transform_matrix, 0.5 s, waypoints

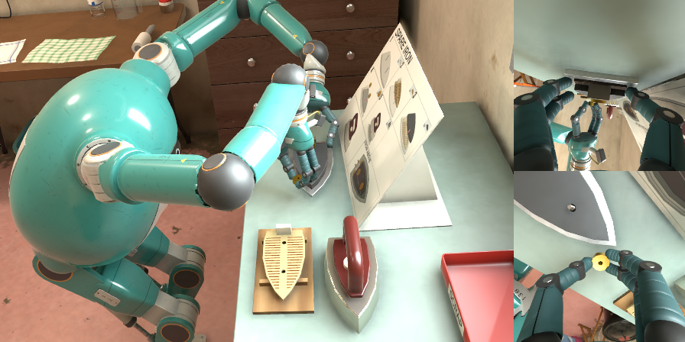R 460 -133 49, 1 0 -100, 69 -72 1, 16, tips 0 -17 145, 12 17 146, -12 15 146. L 492 47 23, -9 -79 -61, 99 -4 -9, 76, tips 0 47 146, 12 -47 147, -12 -46 146. Base. Camera 491 -1167 830, -9 80 -59, 99 4 -9
right matrix: 0.723 0.690 0.007 0.460 0.690 -0.723 0.000 -0.133 0.005 0.005 -1.000 0.049; gripper: 0.016; thumb: 0.000 -0.017 0.145; index: 0.012 0.017 0.146; middle: -0.012 0.015 0.146
left matrix: -0.045 0.995 -0.091 0.492 0.614 -0.044 -0.788 0.047 -0.788 -0.092 -0.608 0.023; gripper: 0.076; thumb: 0.000 0.047 0.146; index: 0.012 -0.047 0.147; middle: -0.012 -0.046 0.146
base: 0.000 0.000 0.000

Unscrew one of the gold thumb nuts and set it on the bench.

right matrix: 0.950 -0.312 0.003 0.444 -0.312 -0.950 -0.005 -0.175 0.004 0.004 -1.000 0.042; gripper: 0.001; thumb: 0.000 -0.006 0.140; index: 0.012 0.006 0.142; middle: -0.012 0.007 0.143
left matrix: -0.045 0.994 -0.095 0.491 0.620 -0.047 -0.784 0.048 -0.784 -0.094 -0.614 0.016; gripper: 0.062; thumb: 0.000 0.019 0.142; index: 0.012 -0.006 0.138
